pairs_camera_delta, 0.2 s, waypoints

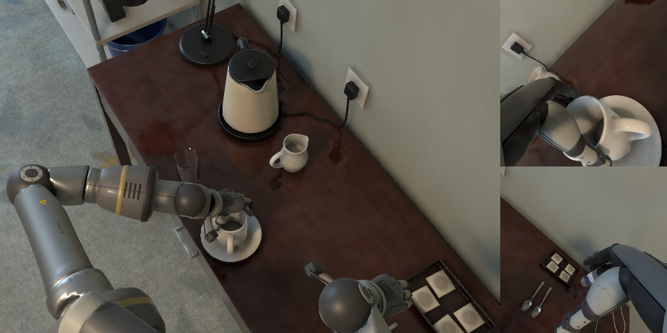R 204 229 997, -1 52 86, 85 -45 28, 81, tips 13 -10 103, 18 89 104, 3 90 105, -11 90 102, -24 88 86. L -42 130 1403, -3 53 85, -85 44 -30, 81, tips 13 8 104, 18 -89 104, 3 -89 105, -11 -86 102, -23 -82 89. Camera 1369, 1 -52 -86

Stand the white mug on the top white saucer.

R: position x=+0 y=+0 z=+0 | L: position x=+0 y=+0 z=+0 rotation rx=+0.6 ry=+0.5 rz=-0.3 thumb thumb_x=+0 thumb_y=+2 thumb_z=+0 index index_x=+0 index_y=-1 index_z=+0 middle middle_x=+0 middle_y=-1 middle_z=+0 ring ring_x=+0 ring_y=-4 ring_z=+0 little little_x=-1 little_y=-5 little_z=-3
